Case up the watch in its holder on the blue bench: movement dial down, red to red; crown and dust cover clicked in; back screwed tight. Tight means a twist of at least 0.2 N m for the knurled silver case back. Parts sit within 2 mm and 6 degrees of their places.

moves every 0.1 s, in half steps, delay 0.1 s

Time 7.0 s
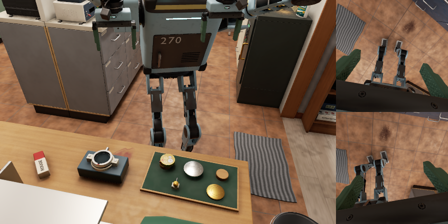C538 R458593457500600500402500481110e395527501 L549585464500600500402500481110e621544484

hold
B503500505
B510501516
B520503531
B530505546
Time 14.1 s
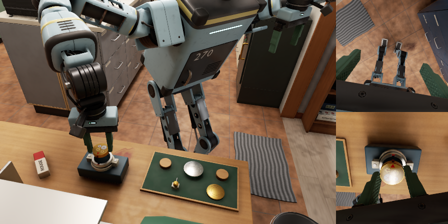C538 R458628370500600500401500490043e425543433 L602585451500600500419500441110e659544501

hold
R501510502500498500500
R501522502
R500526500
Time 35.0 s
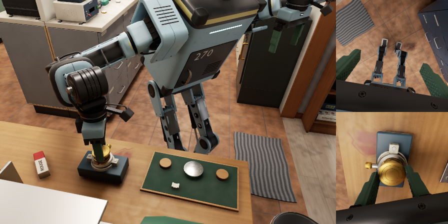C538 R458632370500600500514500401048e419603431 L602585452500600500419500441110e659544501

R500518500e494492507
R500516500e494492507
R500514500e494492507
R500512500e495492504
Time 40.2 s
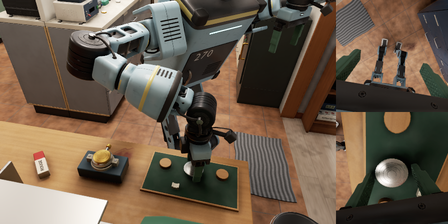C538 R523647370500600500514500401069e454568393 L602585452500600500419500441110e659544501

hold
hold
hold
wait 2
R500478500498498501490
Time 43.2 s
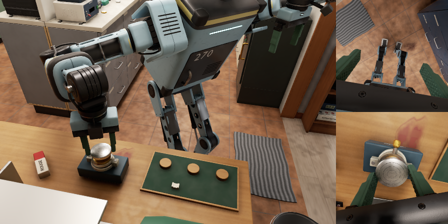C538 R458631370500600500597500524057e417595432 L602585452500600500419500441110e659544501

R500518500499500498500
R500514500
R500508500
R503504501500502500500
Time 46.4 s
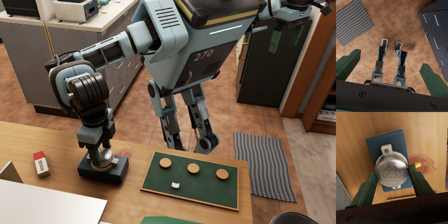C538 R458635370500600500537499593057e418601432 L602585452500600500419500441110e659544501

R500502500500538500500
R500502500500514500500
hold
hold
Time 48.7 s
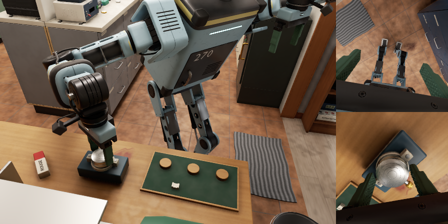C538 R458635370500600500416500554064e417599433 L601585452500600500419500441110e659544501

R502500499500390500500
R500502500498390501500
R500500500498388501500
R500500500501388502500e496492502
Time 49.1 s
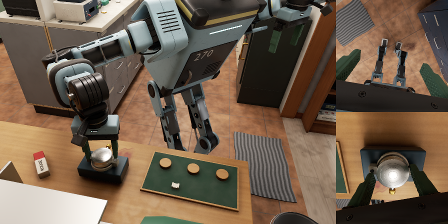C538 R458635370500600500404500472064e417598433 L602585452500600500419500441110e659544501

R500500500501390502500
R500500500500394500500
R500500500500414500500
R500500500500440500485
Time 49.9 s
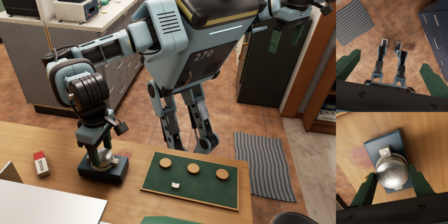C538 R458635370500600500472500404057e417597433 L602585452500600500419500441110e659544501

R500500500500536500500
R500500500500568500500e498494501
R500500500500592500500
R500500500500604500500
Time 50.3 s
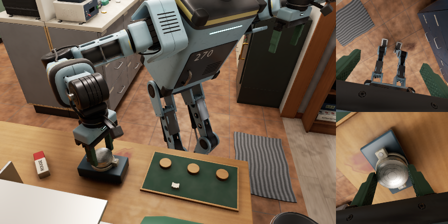C538 R458635370500600500440500420057e417597433 L601585452500600500419500441110e659544501

R500500500500610500500
R501500502500612500500
R501500502500612500500
R501500502500612500500e500500500
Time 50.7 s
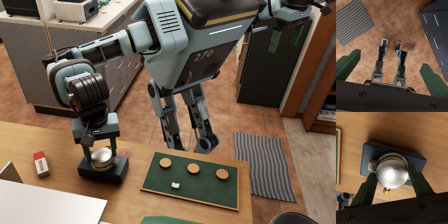C538 R458635370500600500400500491057e417599432 L601585451500600500419500441110e659544501

R501500502499612498500
R503500501499612498500
R503500501501612497500
R503500501501610497500e500502500
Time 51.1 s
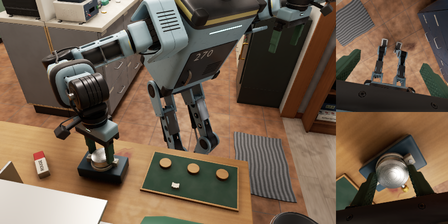C538 R458635370499600500428500570057e418599432 L601585452500600500419500441110e659544501

R503500501499610498500
R504500500499612498500
R504500500499612498500
R504500500499606498500e499502503
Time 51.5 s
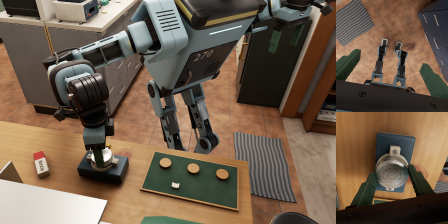C538 R458635370499600501505500600057e418601432 L601585452500600500419500441110e659544501

R504500498499586498500
R504500498499560498500
R504500498497532499500
hold
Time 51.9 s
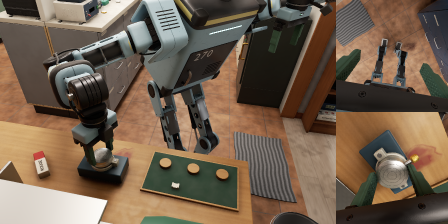C538 R458635370500600501558500581057e418601432 L601585452500600500419500441110e659544501

hold
R500500500500500500500
hold
hold
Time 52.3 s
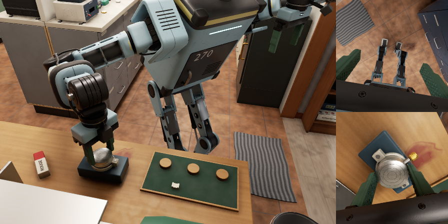C538 R458635370500600501560500580057e418601432 L601585452500600500419500441110e659544501

R502500499
hold
R502500499500500500510
R502500499500500500506
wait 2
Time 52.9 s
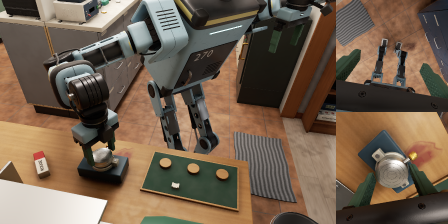C538 R458635370500600501560500580063e418601432 L602585452500600500419500441110e659544501

R500500500500484500500
R502500499497454499500
R502500499497426499500
R499500498500406500500
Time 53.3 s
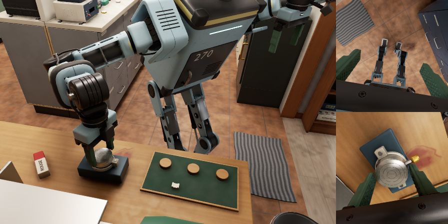C538 R458635370500600499531500595063e418601433 L602585452500600500419500441110e659544501

R499500498501394502500
R502500499501392502500e497488499
R501500502500392500500
R500500500500392500500
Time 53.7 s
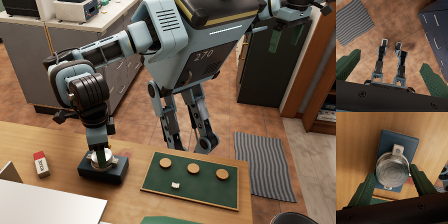C538 R458635370500600500453500588063e418599432 L602585452500600500419500441110e659544501

R500500500500392500500
R500500500500392500500
R500500500500392500500e496490502
R500500500499390503500
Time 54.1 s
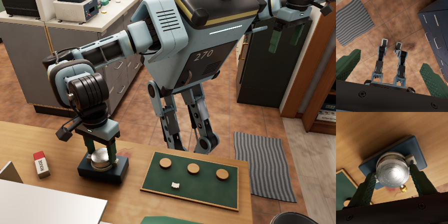C538 R458635370501600500403500525063e417598433 L602585452500600500419500441110e659544501

R500500500499390503500
R500500500500392500500
R500500500500392500500
R500500500500392500500e498494501
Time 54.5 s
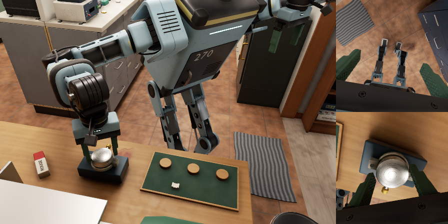C538 R458635370500600500416500445063e417598433 L602585452500600500419500441110e659544501

R500500500500392500500
R500500500500392500500
R500500500498402501500
R500500500498424501500
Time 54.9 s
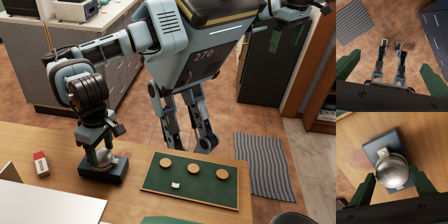C538 R458635370501600500473500404063e417597433 L602585452500600500419500441110e659544501

R500500500501450502486e497488499
R500500500501478502500
hold
hold
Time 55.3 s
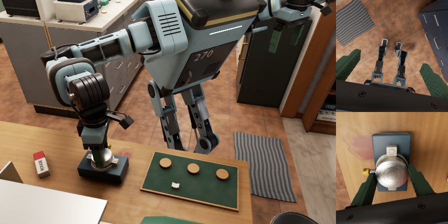C538 R458635370500600500504500400057e417596433 L602585452500600500419500441110e659545501

R500500500500516500500
R500500500499546498500
R500500500499576498500
R500500500500598500500
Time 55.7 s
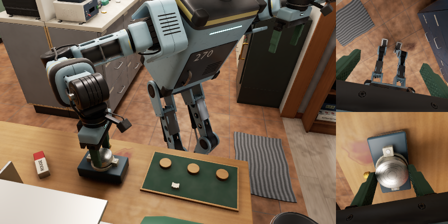C538 R458635370500600500471500404057e417597433 L602585452500600500419500441110e659544501

R500500500500610500500
R500500500500612500500
R500500500500612500500e500500500
R500500500499614498500
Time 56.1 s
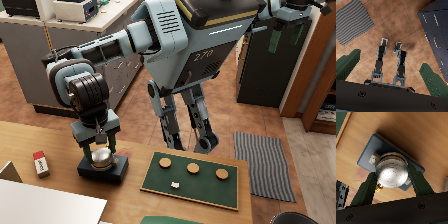C538 R458635370500600500409500458057e417598433 L601585452500600500419500441110e659544501

R500500500499614498500
R503500501501612497500
R503500501501614497500e500500500
R503500501501614497500
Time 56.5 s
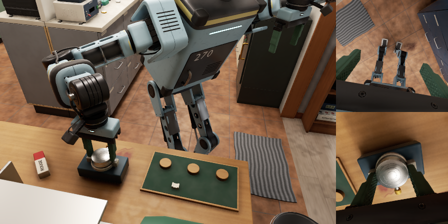C538 R458635370499600500409499542057e417598432 L601585452500600500419500441110e659544501

R503500501499612498500
R503500501499612498500
R503500501499606498500
R503500501498594496500e499500503
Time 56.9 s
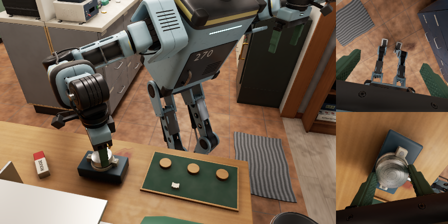C538 R458635370499600501471499596057e418600432 L601585452500600500419500441110e659544501

R504500498498578496500
R504500498499562498500
R504500498497550499500
R504500498497538499500
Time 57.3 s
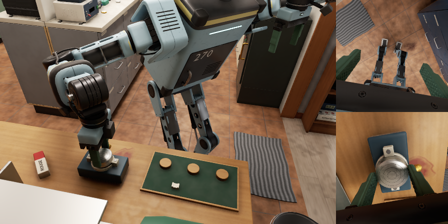C538 R458635370500600500520500598057e418600432 L601585452500600500419500441110e659544501

R502500499499526498500
R502500499499514498500
hold
R502500499500502500500
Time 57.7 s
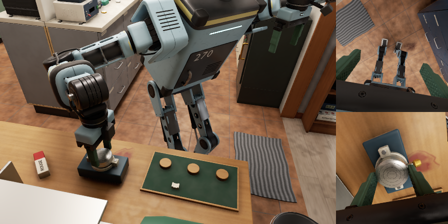C538 R458635370500600500531500595057e418600432 L601585452500600500419500441110e659544501

hold
R502500499500502500511
hold
hold
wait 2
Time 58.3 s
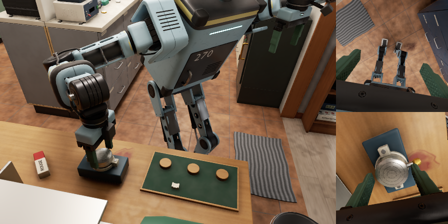C538 R458635370500600500532500595068e418600432 L601585452500600500419500441110e659544501

hold
R500478500
R501454502e498482495
R504428514e495466494
R508414527e495460494
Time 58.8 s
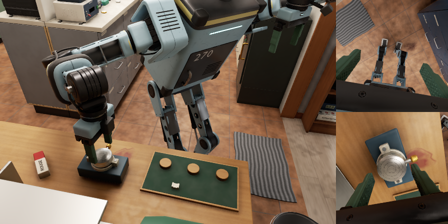C538 R459626371500600500532500595068e417596431 L601585451500600500419500441110e659544501

R512422541e494470501
R514440546e490472511
R512460541e489472514
R509476529e493480510
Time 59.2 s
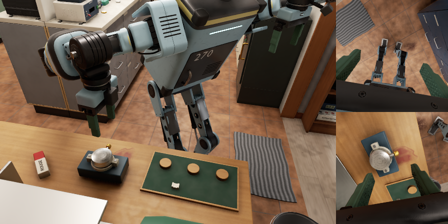C538 R461612380500600500532500595068e416589433 L601585452500600500419500441110e659544501

R505488515e497492503
hold
hold
hold
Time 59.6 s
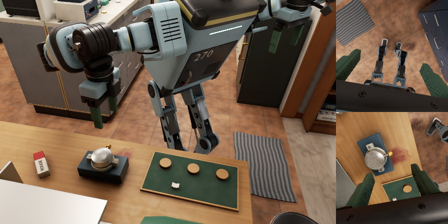C538 R462610382500600500532500595068e415588433 L602585452500600500419500441110e659545501

hold
hold
hold
hold
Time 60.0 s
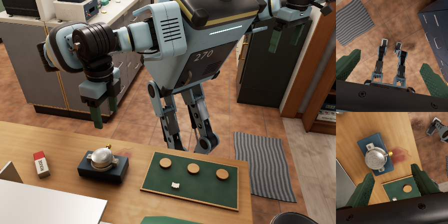C538 R462610382500600500532500595068e415588433 L602585452500600500419500441110e659544501

hold
hold
hold
hold
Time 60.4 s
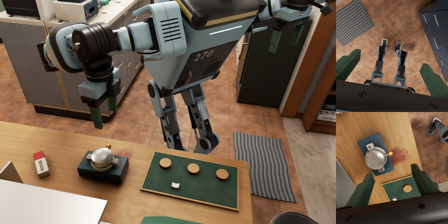C538 R462610382500600500532500595068e415588433 L602585452500600500419500441110e659544501

done
